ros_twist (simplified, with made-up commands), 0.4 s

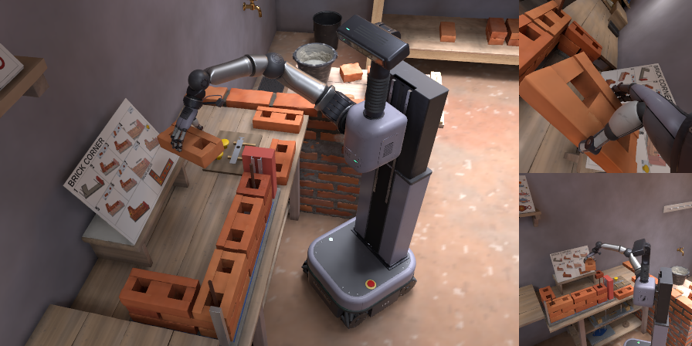R 599 -278 343, -1 0 -100, 93 37 -1, 81, tips 13 -12 101, 18 99 98, 4 98 100, -10 99 97. Base. Camera 920 843 1344, -31 -62 -72, -86 51 -7

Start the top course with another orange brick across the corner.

twist: {linear: {x: 0.001, y: 0.001, z: -0.002}, angular: {x: 0.00, y: 0.00, z: 0.00}}
gripper: {position: 0.081}
thumb: {thumb_x: 0.000, thumb_y: 0.000, thumb_z: 0.000}
index: {index_x: 0.000, index_y: 0.000, index_z: 0.000}
middle: {middle_x: 0.000, middle_y: 0.000, middle_z: 0.000}
ring: {ring_x: 0.000, ring_y: 0.000, ring_z: 0.000}
cmd_vel: {linear: {x: 0.000, y: 0.000}, angular: {z: 0.000}}
